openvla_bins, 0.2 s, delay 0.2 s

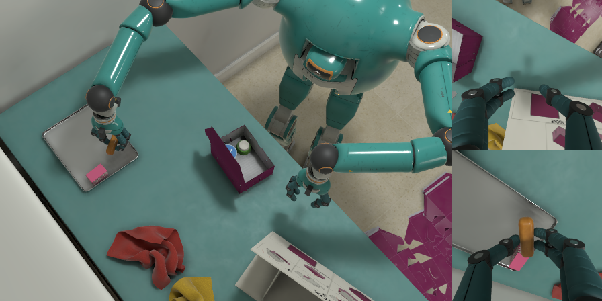R -335 -24 1703, -3 48 88, 97 24 -9, 19, tips 0 -18 145, 12 18 146, -12 18 146. L 219 134 1590, -9 49 87, 88 45 -17, 40, tips 0 29 145, 12 -28 147, -12 -28 146. Base. Camera 1624, 4 -42 -91

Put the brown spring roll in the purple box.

157 111 131 129 135 152 10 128 128 128 128 128 128 128 128 128 128 128 128 128 128 128 80 128 128 128 128 128 128 128 128 128 128 128 128
